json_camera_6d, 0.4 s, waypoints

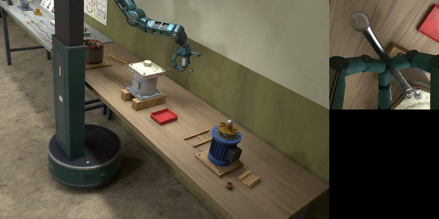R 92 -234 1913, -14 87 47, -79 19 -58, 7, tips 0 -7 137, 18 11 137, -6 4 137. Base. Camera 986, 13 -85 -51
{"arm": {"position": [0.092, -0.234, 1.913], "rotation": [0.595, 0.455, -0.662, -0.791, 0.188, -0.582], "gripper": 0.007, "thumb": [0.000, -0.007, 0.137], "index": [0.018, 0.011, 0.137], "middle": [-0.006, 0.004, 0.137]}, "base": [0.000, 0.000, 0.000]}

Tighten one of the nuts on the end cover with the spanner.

{"arm": {"position": [0.083, -0.233, 1.909], "rotation": [0.591, 0.457, -0.664, -0.794, 0.186, -0.579], "gripper": 0.000, "thumb": [0.000, -0.004, 0.135], "index": [0.012, 0.007, 0.134], "middle": [-0.001, 0.001, 0.133]}, "base": [0.000, 0.000, 0.000]}
